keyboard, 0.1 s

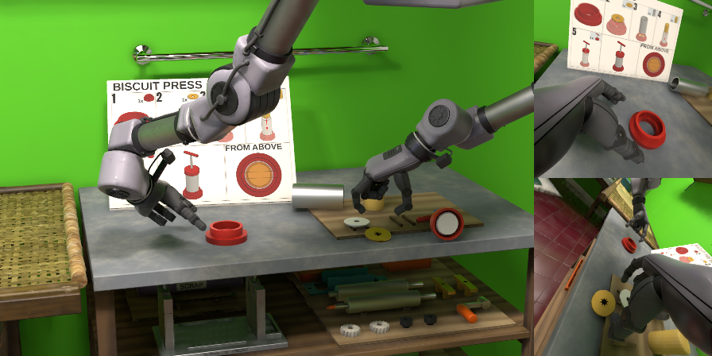R 218 533 1684, -10 98 17, -99 -10 1, 38, tips 16 10 115, 24 82 116, 5 43 74, -11 40 66, -27 38 59. L -149 539 1667, 70 68 21, 31 -3 -95, 94, tips 15 9 124, 25 -98 127, 5 -102 125, -11 -40 66, -27 -38 60. Base. Camera 1349, 0 27 96, 100 1 0

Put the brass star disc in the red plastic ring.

R> f5 w1 i1 l1
